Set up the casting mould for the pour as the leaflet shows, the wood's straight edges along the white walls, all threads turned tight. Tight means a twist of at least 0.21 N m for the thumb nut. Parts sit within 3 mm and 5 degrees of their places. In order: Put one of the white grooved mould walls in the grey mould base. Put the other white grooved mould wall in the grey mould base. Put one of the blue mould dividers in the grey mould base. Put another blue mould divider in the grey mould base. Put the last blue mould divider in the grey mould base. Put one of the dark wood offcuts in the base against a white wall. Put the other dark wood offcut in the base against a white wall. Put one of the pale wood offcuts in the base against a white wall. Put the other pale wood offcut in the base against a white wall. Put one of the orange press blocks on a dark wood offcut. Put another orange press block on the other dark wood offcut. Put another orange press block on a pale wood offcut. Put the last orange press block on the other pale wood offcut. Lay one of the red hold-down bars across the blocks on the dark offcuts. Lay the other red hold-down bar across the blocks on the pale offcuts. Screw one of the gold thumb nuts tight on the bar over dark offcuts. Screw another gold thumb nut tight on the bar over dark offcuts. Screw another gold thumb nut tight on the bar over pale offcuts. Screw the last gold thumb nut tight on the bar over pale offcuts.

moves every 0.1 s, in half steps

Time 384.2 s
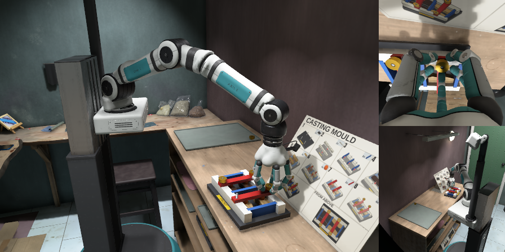C519 R560628452500600500456500410038t500473646i526492646m516522647r484522647l475492647e484523505

R498498501500394500500
R498498501500396500500
R496498501500396500500
R496498501500396500500
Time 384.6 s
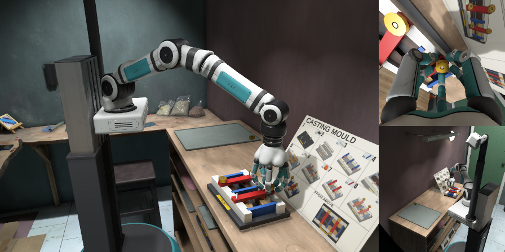C519 R560628452500600500534500406038t500473646i526492646m516522647r484522647l475492647e484523505

R498496501500396500500
R499496503500394500500
R499498503500394500500
R499498503499396498500
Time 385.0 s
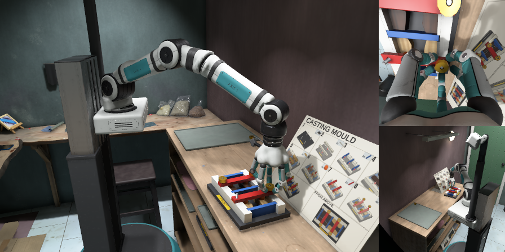C519 R560628452500600500591500459038t500473646i526492646m516522647r484522647l475492647e484523505

R498498501499396498500
R498496501498396501500
R498496501498396501500
R499498503500394500500
